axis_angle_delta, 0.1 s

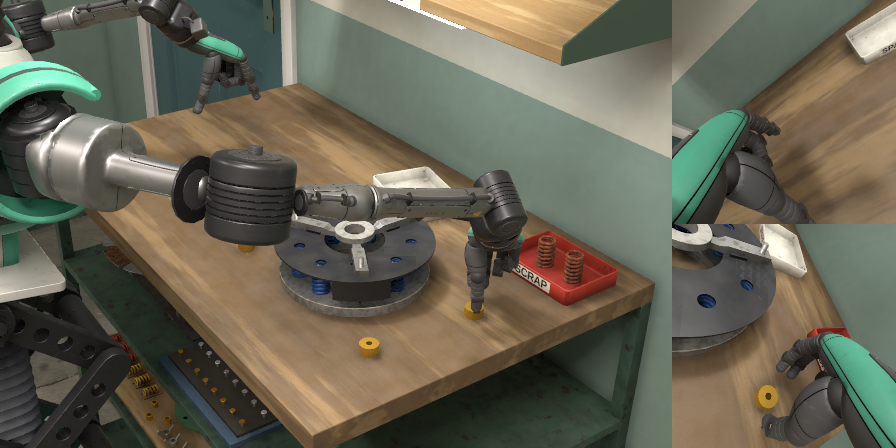R 561 -447 42, -2 0 -100, 68 73 -1, 50, tips 15 14 125, 24 79 125, 6 80 125, -10 40 66, -22 39 59. L 485 155 147, 0 -1 -100, -100 -1 0, 72, tips 16 13 123, 15 -106 124, 6 -43 74, -10 -40 66, -22 -39 59. Base. Camera -248 -1308 796, 48 73 -48, 83 -55 0

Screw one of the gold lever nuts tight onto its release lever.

right position: 0.0 0.0 0.1; rotation: 0.64 0.16 -0.76 0.3; gripper: 5.0; thumb: 0.0 0.0 0.0; index: 0.0 0.0 0.0; middle: 0.0 0.0 0.0; ring: 0.0 0.0 0.0; little: 0.0 0.0 0.0
left position: 0.0 0.0 0.0; rotation: 0.67 0.22 -0.71 0.4; gripper: 7.2; thumb: 0.0 0.0 0.0; index: 0.0 0.0 0.0; middle: 0.0 0.0 0.0; ring: 0.0 0.0 0.0; little: 0.0 0.0 -0.1
base: 0.0 0.0 0.0
